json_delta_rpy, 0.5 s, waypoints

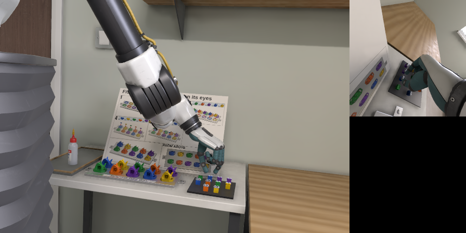R 302 -594 45, -2 -4 -100, -42 -91 5, 5, tips 15 32 124, 16 62 125, 7 44 74, -10 40 66, -21 39 59. Base. Camera -623 -263 336, 97 -21 -13, -21 -98 6

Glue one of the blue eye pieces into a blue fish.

{"arm": {"position": {"x": -0.1, "y": 0.1, "z": -12.3}, "rotation": {"roll": 0.1, "pitch": 0.0, "yaw": -0.5}, "thumb": {"thumb_x": 0.1, "thumb_y": -0.2, "thumb_z": 0.0}, "index": {"index_x": 0.0, "index_y": 0.4, "index_z": -0.2}, "middle": {"middle_x": 0.0, "middle_y": 0.0, "middle_z": -0.4}, "ring": {"ring_x": 0.0, "ring_y": 0.0, "ring_z": 0.1}, "little": {"little_x": 0.2, "little_y": 0.0, "little_z": -0.7}}, "base": {"forward": 0.0, "left": 0.1, "turn_left": 0.0}}
